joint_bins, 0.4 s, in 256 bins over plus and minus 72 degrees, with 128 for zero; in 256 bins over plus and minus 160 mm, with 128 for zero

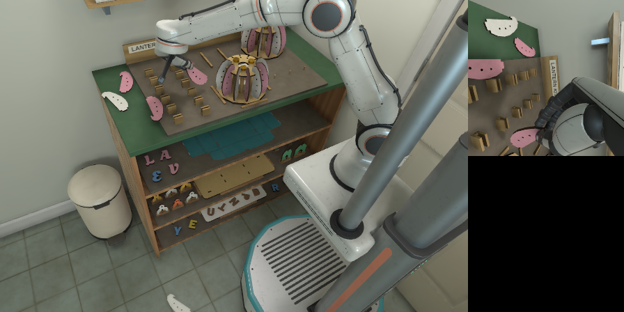R joints -41 31 87 -77 63 23, 677 288 1025, 18 -64 -74, 94 34 -7, 0, tips 21 56 176, 34 77 178, 10 77 177, -14 61 79, -31 59 72. Torso joints 533. Base. Camera -261 678 1699, 54 -37 -75, -49 -87 7

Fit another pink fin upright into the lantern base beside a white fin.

140 124 127 137 129 164 0 128 128 128 128 128 128 128 128 128 128 128 128 128 128 128 128 128 128 128
